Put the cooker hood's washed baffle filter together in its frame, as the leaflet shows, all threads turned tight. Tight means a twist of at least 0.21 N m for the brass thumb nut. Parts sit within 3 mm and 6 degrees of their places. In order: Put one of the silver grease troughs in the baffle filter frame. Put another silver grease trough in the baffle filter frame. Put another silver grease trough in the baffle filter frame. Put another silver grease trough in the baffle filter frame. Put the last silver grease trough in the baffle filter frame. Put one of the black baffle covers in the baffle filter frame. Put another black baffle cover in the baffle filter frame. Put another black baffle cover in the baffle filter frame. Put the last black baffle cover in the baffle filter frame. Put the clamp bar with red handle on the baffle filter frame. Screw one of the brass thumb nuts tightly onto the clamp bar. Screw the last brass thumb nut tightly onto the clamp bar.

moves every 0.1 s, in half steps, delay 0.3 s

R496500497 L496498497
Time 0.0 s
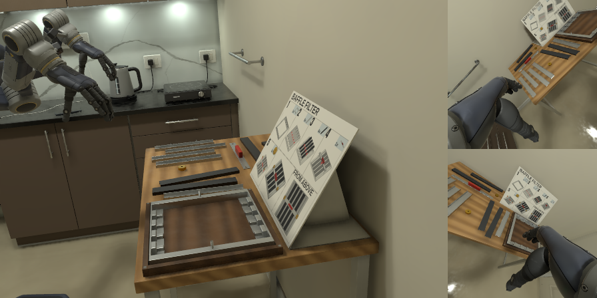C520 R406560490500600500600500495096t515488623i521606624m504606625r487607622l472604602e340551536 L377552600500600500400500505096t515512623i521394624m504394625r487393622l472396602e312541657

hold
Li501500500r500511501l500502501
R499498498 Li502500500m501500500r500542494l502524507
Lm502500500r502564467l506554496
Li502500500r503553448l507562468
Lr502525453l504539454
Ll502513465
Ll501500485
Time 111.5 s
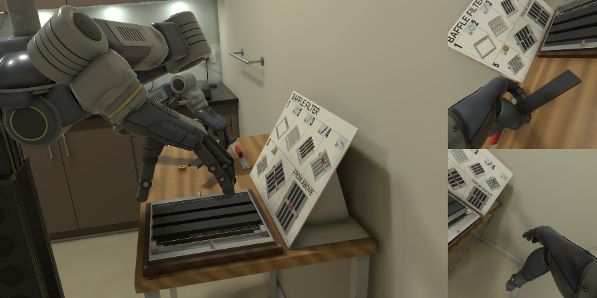C520 R482560372500600500598500518096t515488623i521606624m504606625r487607622l472604602e478515434 L481608540496600507415493552029t515476624i523432625m507431625r490457556l478458551e402590586

L482498375500534504500e585490473
L488498368500534504500e599486461
L493500361502534504500e607480446
L501500353501534502500e611474427
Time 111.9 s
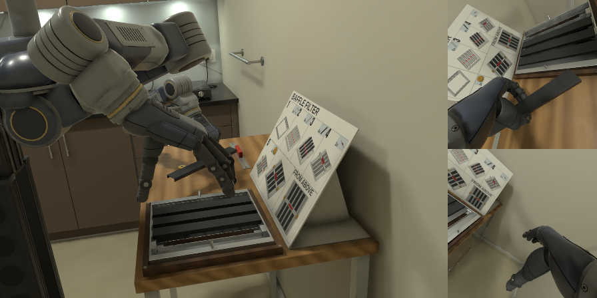C520 R482560372500600500598500518096t515488623i521606624m504606625r487607622l472604602e478515434 L475608510495599511435489575029t515476624i523432625m507431625r490457556l478458551e417589582

L509498347501534502500e611470407
L514498340499534503500e604466388
L520498333499534503500e591462370
L525498339501532502500e571458366
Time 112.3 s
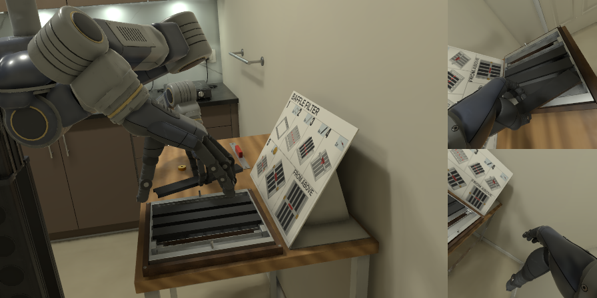C520 R482560372500600500598500518096t515488623i521606624m504606625r487607622l472604602e478515434 L475608482495599514454486588029t515476624i523432625m507431625r490457556l478458551e442583565

L525498357500528500500e548460373
L521498395497520499500e525472404
L513504434497512499500e510486438
L508520470e500502471
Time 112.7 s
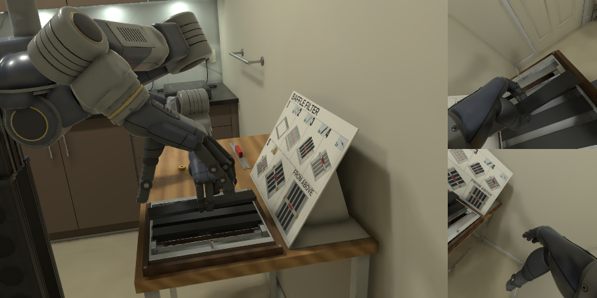C520 R482560372500600500598500518096t515488623i521606624m504606625r487607622l472604602e478515434 L480608447496599516477483596029t515476624i523432625m507431625r490457556l478458551e458573536

L504534494
L502532504
L501522502
L498510501
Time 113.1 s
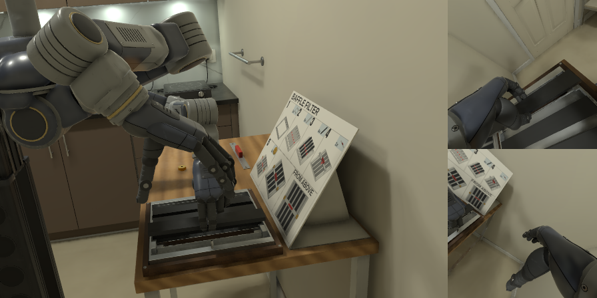C520 R482560372500600500598500518096t515488623i521606624m504606625r487607622l472604602e478515435 L482613437497599516483484597029t515476624i523431625m507431625r490457556l478458551e459573527

hold
L499498503
hold
hold
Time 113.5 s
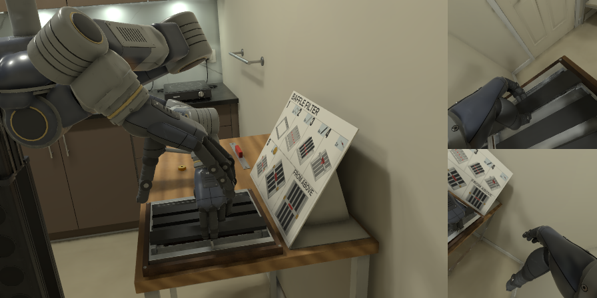C520 R482560372500600500598500518096t515488623i521606624m504606625r487607622l472604602e478515434 L482616437497599516482484597029t515476624i523431625m507431625r490457556l478458551e458575527

hold
L497498504
hold
L497498504
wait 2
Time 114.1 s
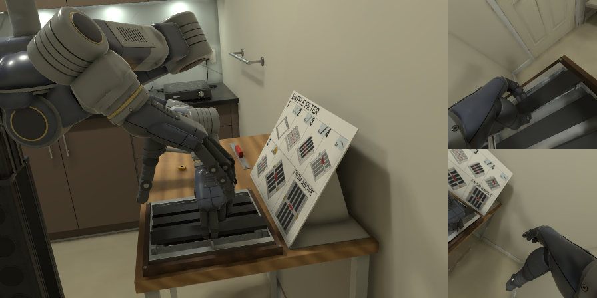C520 R482560372500600500598500518096t515488623i521606624m504606625r487607622l472604602e478515434 L482616437498599515482484597029t515476624i523431625m507431625r490457556l478458551e458575528

hold
L498506501
L498514501502502499500
L499514503
L499510503500500500500
L496506506
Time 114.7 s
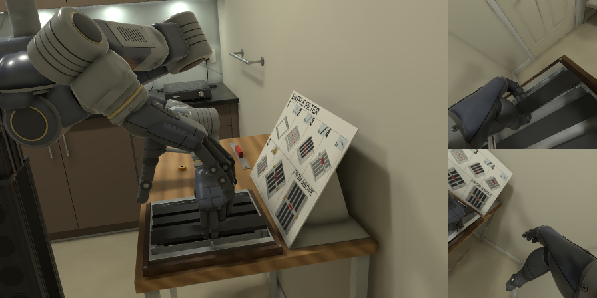C520 R482560372500600500598500518096t515488623i521606624m504606625r487607622l472604602e478515434 L482617437498599516483484597029t515476624i523431625m507431625r490457556l478458551e458575528

L494504512497500499500
L494506512488500499500
L497508508480500496500
L498508505480500496500
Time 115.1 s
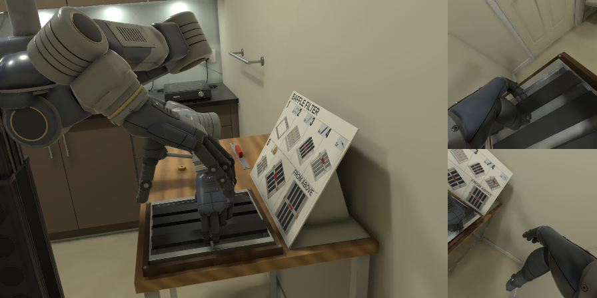C520 R482560372500600500598500518096t515488623i521606624m504606625r487607622l472604602e478515434 L482620439498599515483485597029t515476624i523432625m507431625r490457556l478458551e457577529

L497508504486500498500
L496506502493500499500
L498506501
hold
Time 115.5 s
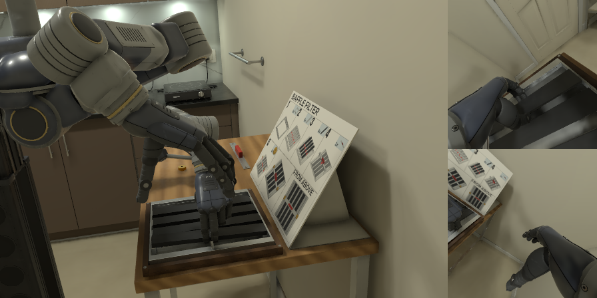C520 R481560372500600500598500518096t515488623i521606624m504606625r487607622l472604602e478515434 L482621439500600502483498598029t514476624i523432625m507432625r490457556l478458551e453583535

hold
L499494494519500502500
L500482487535500503500t503484496i500506499m499507498e540436439
L500476487525498501500
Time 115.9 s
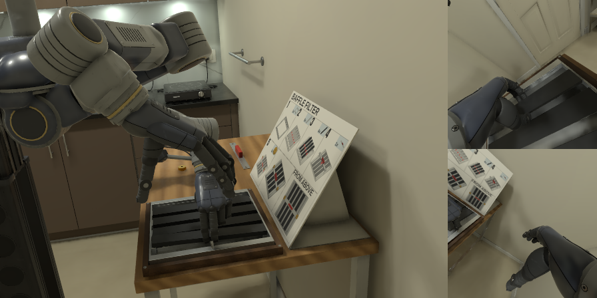C520 R482560372500600500598500518096t515488623i521606624m504606625r487607622l472604602e478515434 L482621439500600500483500598029t514476624i523432625m507432625r490457556l478458551e453583536

L497476495509498500500
hold
L497492504
hold
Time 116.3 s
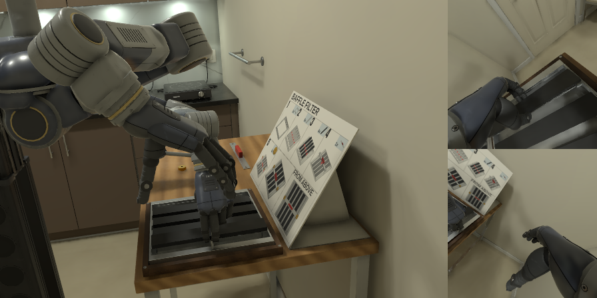C520 R482561372500600500598500518096t515488623i521606624m504606625r487607622l472604602e478515434 L482616437498598518482482597029t516476624i524431625m506431625r490457556l478458551e458574527

hold
L497500499
Lt500485497
hold
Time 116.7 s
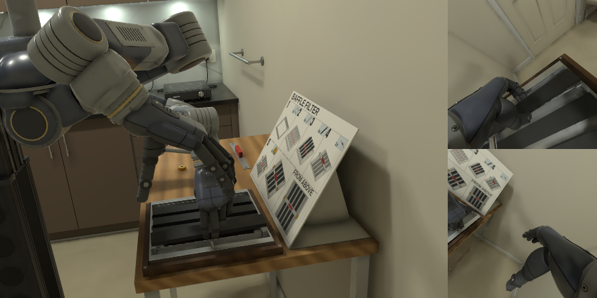C520 R482560372500600500598500518096t515488623i521606624m504606625r487607622l472604602e478515434 L483616438498598518482482597029t516475624i524431625m506431625r490457556l478458551e458574527

hold
L495504498514502498500
L492508493525504497500
L494510492519502498500
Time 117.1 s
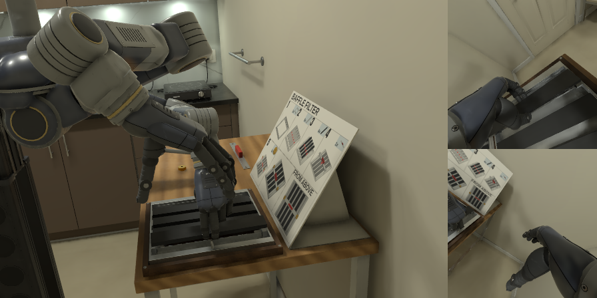C520 R482560372500600500598500518096t515488623i521606624m504606625r487607622l472604602e478515434 L482616437498598518482482597029t515476625i524431625m506431625r490457556l478458551e458574527

L494514496
L493516499
L493512503
L493510508
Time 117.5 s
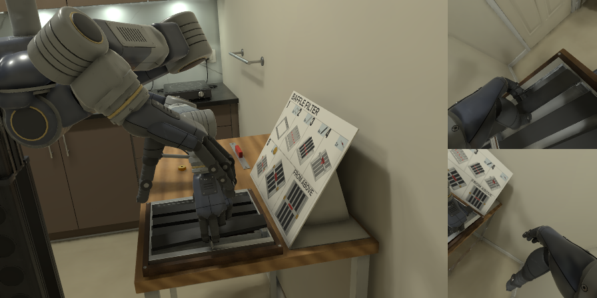C520 R482560372500600500598500518096t515488623i521606624m504606625r487607622l472604602e478515434 L482618437500595530483471594029t515476625i524432625m505432625r490457556l478458551e459570520

L492512511500502500500
L493516512491502500500
L491518513482502500500
L493520512484502499500
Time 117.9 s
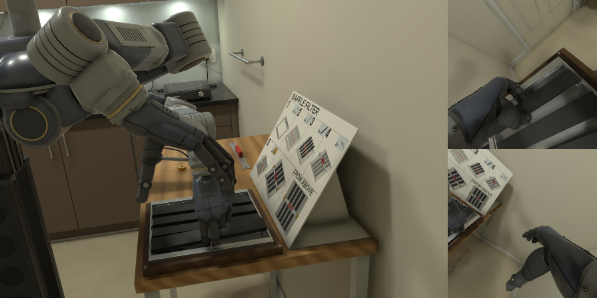C520 R482560372500600500598500518096t515488623i521606624m504606625r487607622l472604602e478515434 L482619437501596528482473595029t515476625i524432625m505432625r490457556l478458551e459572522

L493518508488500499500
hold
L494516505498502501500t501484496m501505499
hold
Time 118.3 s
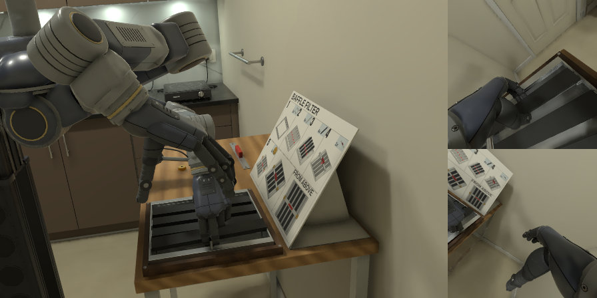C520 R481560372500600500598500518096t515488623i521606624m504606625r487607622l472604602e478515434 L482620438503599514482486597029t514476625i524432625m505432625r490457556l478458551e456577529

hold
L495504503
L496496502500500500500
L498492501503502501500e507488497
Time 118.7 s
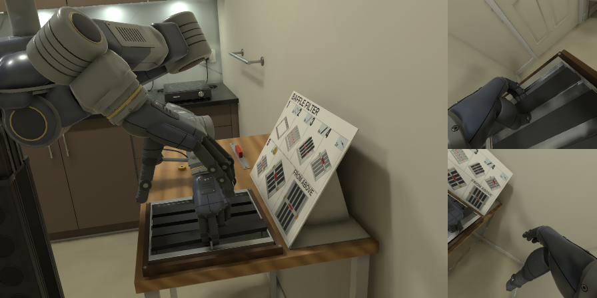C520 R482560372500600500598500518096t515488623i521606624m504606625r487607622l472604602e478515434 L482621438504599513482488598029t514476625i524432625m505432625r490457556l478458551e456578530

L497490499506502504500e510480489
hold
L496496500
hold
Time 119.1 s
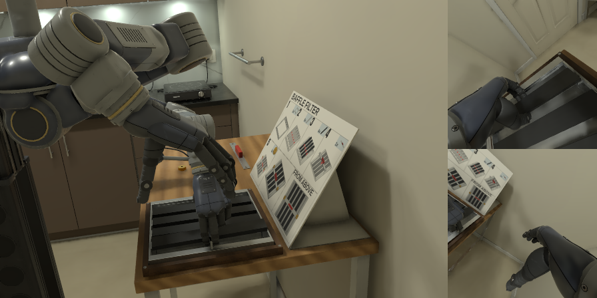C520 R482560372500600500598500518096t515488623i521606624m504606625r487607622l472604602e478515434 L482619438502599516483485597029t514476624i524431625m506431625r490457556l478458551e457576529

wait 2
L494498501
L494504501
L494508501503500501500
L495508503
L494506505
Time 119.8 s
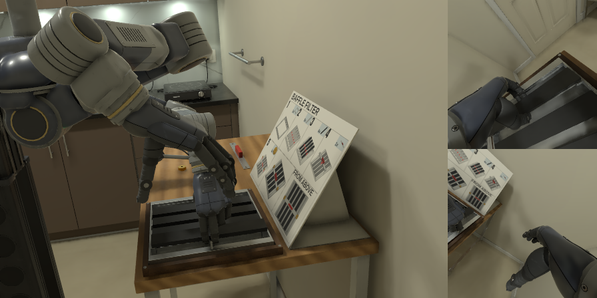C520 R482560372500600500598500518096t515488623i521606624m504606625r487607622l472604602e478515434 L482619437502599516482484597029t514476624i524431625m506431625r490457556l478458551e457576528

L494504505500502500500
hold
hold
L493498499
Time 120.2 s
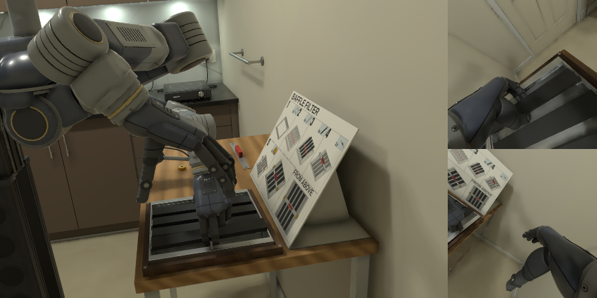C520 R482560372500600500598500518096t515488623i521606624m504606625r487607622l472604602e478515434 L482620438501599517482484597029t514476624i524431625m506431625r490457556l478458551e457576529

hold
hold
L494502501
hold
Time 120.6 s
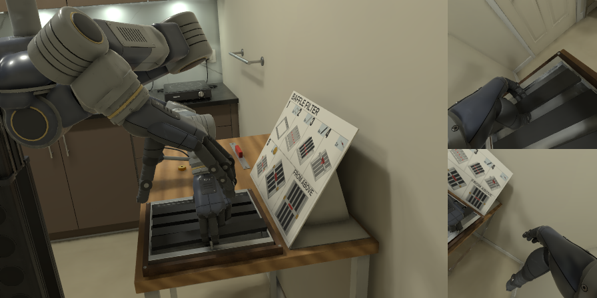C520 R482560372500600500598500518096t515488623i521606624m504606625r487607622l472604602e478515434 L482620438502599517482484597029t514476624i524431625m506431625r490457556l478458551e457576529

hold
L494498501502502499500t502484496i498508498m501507498
L493496499503502496500
hold
L492498497501502502500
L493502499500502504500
L494504501500502504500
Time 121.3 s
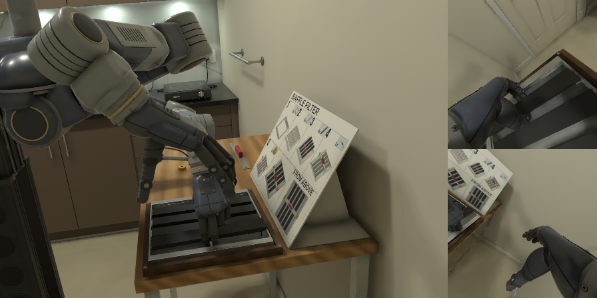C520 R482560372500600500598500518096t515488623i521606624m504606625r487607622l472604602e478515434 L482620438503598518482483597029t515476625i523431625m506432625r490457556l478458551e457576528

L493504503
L493506508498502501500
L495508507488502499500
L496510506480502496500
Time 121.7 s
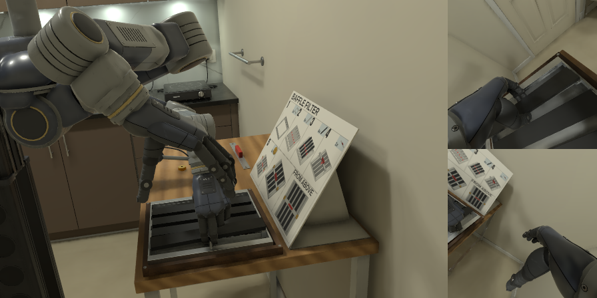C520 R482560372500600500598500518096t515488623i521606624m504606625r487607622l472604602e478515434 L482620438501599517483483597029t515476625i523431625m506432625r490457556l478458551e457576528

L495508504480502496500
L497508504486500498500
L499506503493500499500
Lt501484496i499507499m499505499
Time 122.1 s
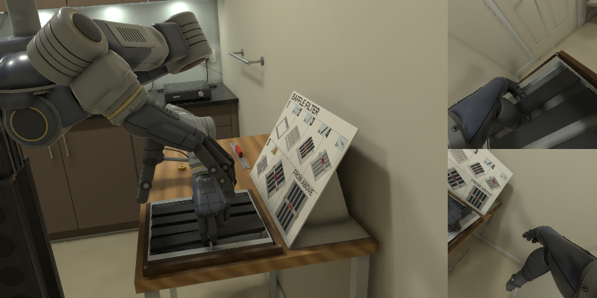C520 R482560372500600500598500518096t515488623i521606624m504606625r487607622l472604602e478515434 L481622439502600507483494598029t515476625i523432625m507432625r490457556l478458551e454582534

hold
hold
L498502501500502500500
L499502498500504500500
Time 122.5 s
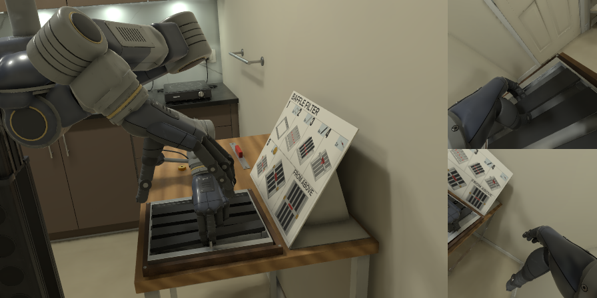C520 R482560372500600500598500518096t515488623i521606624m504606625r487607622l472604602e478515434 L481622439503600502483499599029t515476624i523432625m506432625r490457556l478458551e453583536

L501502497500504500500
L501502497501504502500
hold
L497502499500500500500
L497502499500498500500
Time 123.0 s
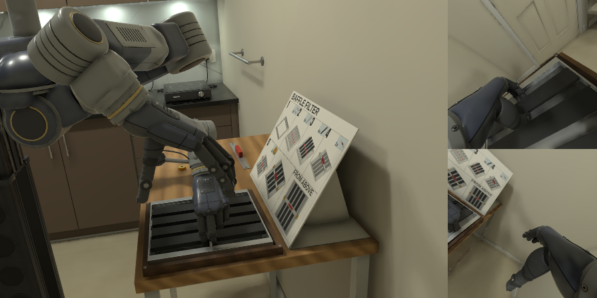C520 R482560372500600500598500518096t515488623i521606624m504606625r487607622l472604602e478515434 L481622438502600502486499599029t515476624i523431626m506432626r490457556l478458551e453583535

hold
hold
Lt500492498i500504499m500503499
Lt500499500i500499500m500499500
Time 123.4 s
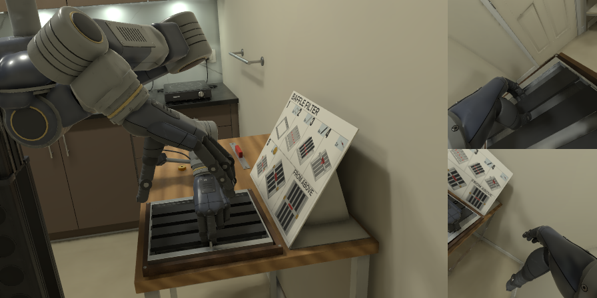C520 R482560372500600500598500518096t515488623i521606624m504606625r487607622l472604602e478515434 L481622438502600501486499599029t515476624i523432626m506432626r490457556l478458551e453583535

Lt500501500i500498500m500498500
Lt500502500i500497500m500496500
Lt500502500i500497500m500495500
hold
Lt500503500
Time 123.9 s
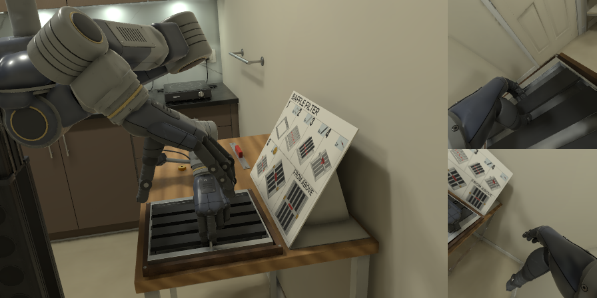C520 R482560372500600500598500518096t515488623i521606624m504606625r487607622l472604602e478515434 L481622438502600501486499599032t515478625i523430626m506432626r490457556l478458551e453583535

Li500499500m500494501
Lm500493501
Lt500504500m500492501
L498494501m500491501
L497484499t500505500m500490501
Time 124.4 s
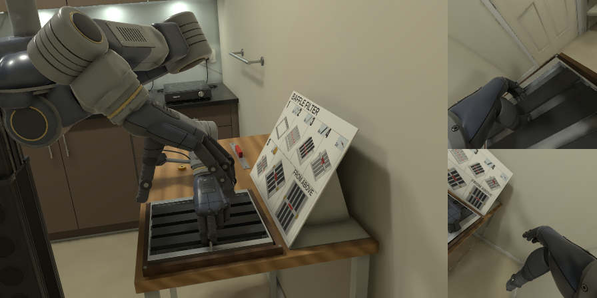C520 R482560372500600500598500518096t515488623i521606624m504606625r487607622l472604602e478515434 L481622438502600501486499599033t515478624i523427626m506432625r490457556l478458551e453583535

L498466501e513480500
L497446508500498500500t500504500m501494501e518472505
L500446527500492500500t500499500m501498500
L504466551500486500500t500497500m500503499r500501502l500500503
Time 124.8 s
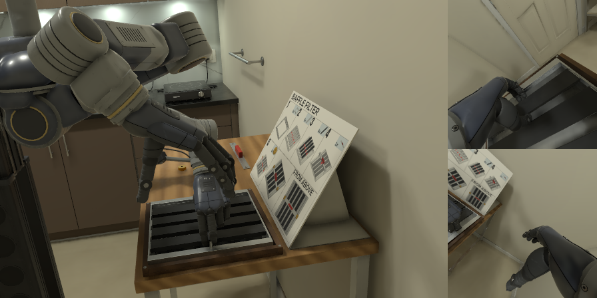C520 R482560372500600500598500518096t515488623i521606624m504606625r487607622l472604602e478515434 L482620438502600501485499599039t515481624i523427626m505426626r490457556l478458551e454581535

L511486579500476500500m500505499r500502506l500501503
L513496607500468500500t500497500i500501500m500505499r500502504l501502506
L515500624500462500500r500502507l500501504e452524590
L516500630500460500500i501501500e444522587
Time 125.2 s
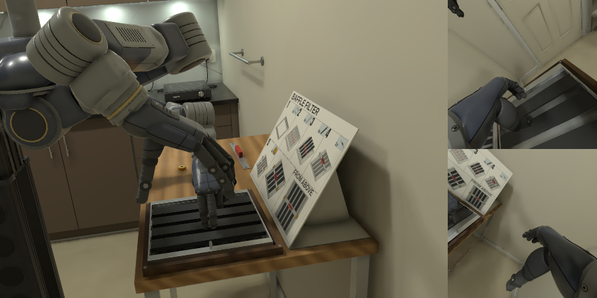C520 R482560372500600500598500518096t515488623i521606624m504606625r487607622l472604602e478515434 L482611446502600501477499597040t515481624i523427626m506424626r490457557l478458552e453581544

L516498630500458500500r500500504l500500502e437522577
L516500630501458502500r500500502e433522568
L517500632501458502500e429520560
L517500632501458502500r500500501l501500501e429516552
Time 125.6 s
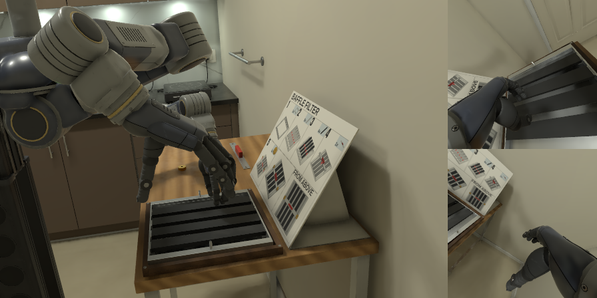C520 R482560372500600500598500518096t515488623i521606624m504606625r487607622l472604602e478515434 L487611473502600501450500587036t515479624i524428626m506427625r490460564l478460557e440587563

L517500632500460500500e430514544
L517500632500460500500l500501501e435512536
L517500632503458501500l500501501e440508528
L517500632503458501500e447504523
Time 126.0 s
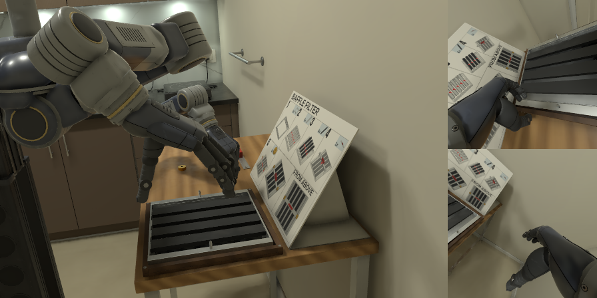C520 R482560372500600500598500518096t515488623i521606624m504606625r487607622l472604602e478515434 L491611505501600500423500563036t515479624i524428626m506427625r490460566l479460559e424591575

L518500631500458500500e454502520
L517498629500458500500e462500518
L517498629500460500500e469496515
L517498632500460500500e476492514
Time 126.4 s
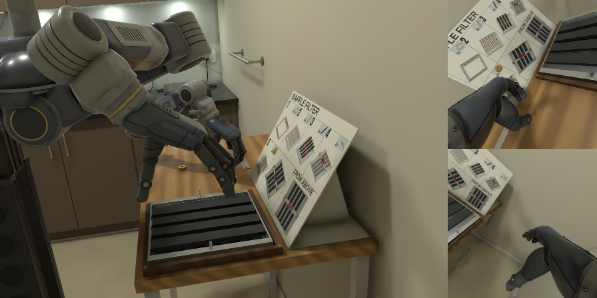C520 R482560372500600500598500518096t515488623i521606624m504606625r487607622l472604602e478515434 L495611531500600501408500539036t515479624i524428626m506427625r490460566l479461560e411593581

L517500627502460499500e484490512
L515500619502460499500e493488512
L512498603500466500500
L508500578500476500500
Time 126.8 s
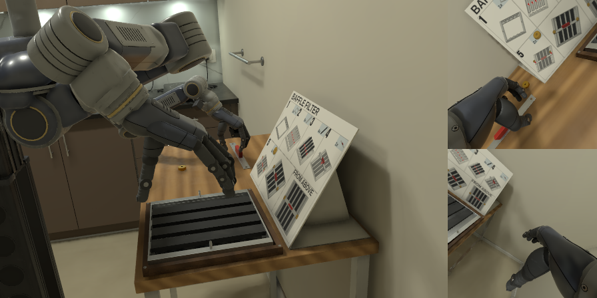C520 R482560372500600500598500518096t515488623i521606624m504606625r487607622l472604602e478515434 L499611560500600500400500508036t515479624i524428626m506427625r490460566l479461560e405591584

L505510548502484499500
L501526521502492499500
L499532507
L498526501
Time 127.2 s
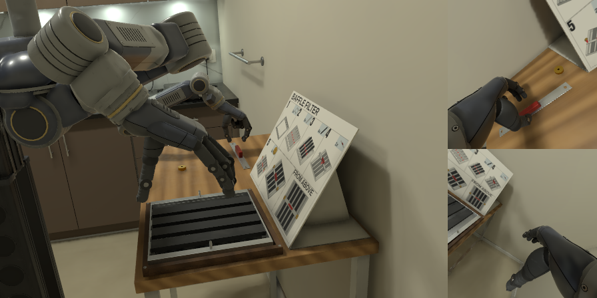C520 R482560372500600500598500518096t515488623i521606624m504606625r487607622l472604602e478515434 L502611581500600499401500486036t515479624i524428626m506427625r490460566l479461560e405590586

L499516498
L498506496
hold
hold
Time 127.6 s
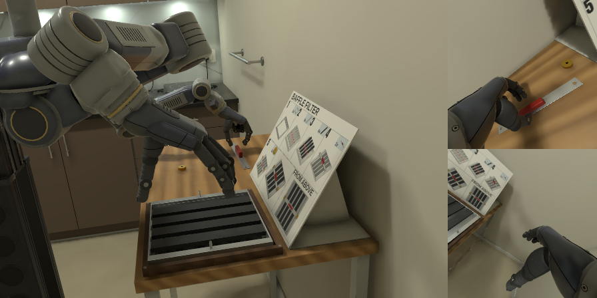C520 R482560372500600500598500518096t515488623i521606624m504606625r487607622l472604602e478515434 L503617583500600500401500483036t515479624i524428626m506427625r490460566l479461560e403592584

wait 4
L499498498
hold
hold
L497500499
L497502499t500496500i500505500m500504500
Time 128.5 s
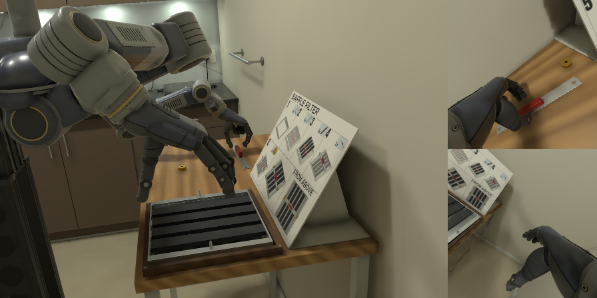C520 R482560372500600500598500518096t515488623i521606624m504606625r487607622l472604602e478515434 L503618582500600500401500484036t515479624i524428626m506427625r490460566l479461560e403593583

L497514499t500495500
L497528499m500505500
L497528499t501494499i499504499m500503499l500500499e493506495
L497522499t500499500i499500500m500501500l501500500
L497512499i500499500
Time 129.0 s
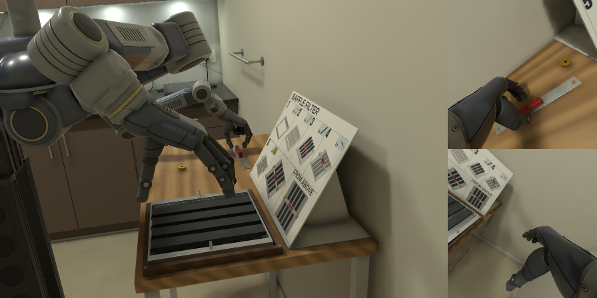C520 R482560372500600500598500518096t515488623i521606624m504606625r487607622l472604602e478515434 L503620582500600500401500483028t515475624i524432626m506431625r490460566l479461560e403594582

hold
hold
Lt501493500i497506500m498507500
Lt501486500i498506501
